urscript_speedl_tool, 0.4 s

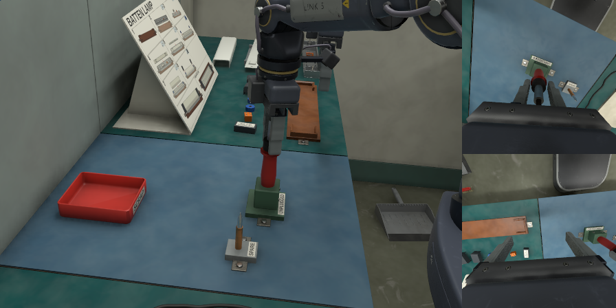R 205 341 970, 0 100 0, -13 0 -99, 110. L 86 387 750, 0 100 0, 15 0 -99, 36. Base. Camera 524, 2 48 88, 100 -4 0

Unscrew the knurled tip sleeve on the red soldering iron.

speedl(in_tool([0.000, 0.000, 0.000, 0.00, 0.00, 0.00]), a=5) # right
rq_move(0) # right
speedl(in_tool([0.000, 0.001, 0.000, 0.01, 0.00, 2.10]), a=5) # left
rq_move(171) # left
set_base([0.000, 0.000, 0.000])
